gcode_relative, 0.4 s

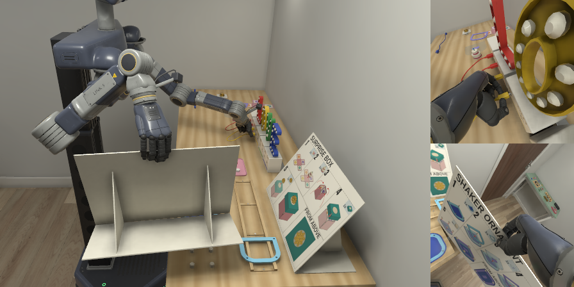R 265 -568 1221, -5 9 -99, 46 -88 -11, 0, tips 18 46 122, 20 59 125, 5 54 125, -11 49 120, -28 54 110. L 663 196 889, 43 -6 -90, -2 -100 6, 1, tips 17 -35 106, 19 -57 108, 7 -45 63, -10 -43 56, -22 -42 51. Base. Camera 346 -1327 1667, 7 88 -47, 100 -6 4

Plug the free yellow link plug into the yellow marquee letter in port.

T2 G91 G1 X5.7 Y-0.9 Z0.7 A0.0 B0.0 C0.0 S0.0
T2 M100 (thumb) -1.1 -2.1 -1.0
T2 M100 (index) -0.2 1.9 -1.0
